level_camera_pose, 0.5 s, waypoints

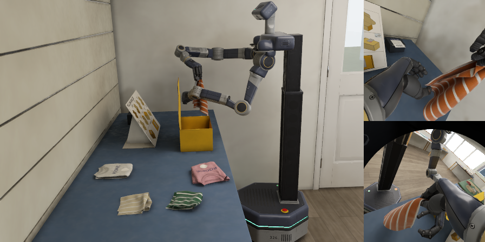R 101 410 2392, 20 98 -10, 64 -20 -74, 0, tips 14 43 125, 21 53 126, 3 49 126, -13 47 121, -27 49 110. L 42 540 2353, 35 47 81, 92 0 -39, 35, tips 15 -22 124, 21 -72 126, 4 -72 125, -12 -73 121, -28 -75 110. Base. Camera 728, -1 29 96, 100 4 0
R525603848520598490564480426000t500500500i500500500m500500500r500500500l500500500 L510635838535547581592500461035t500500500i500500500m500500500r500500500l500500500 B500500500

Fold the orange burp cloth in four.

R525603848520597490564479426000t503514495i499489496m501496498 L513640844535547581592500461033t500499500i500502500m500501500r500502500l500502500
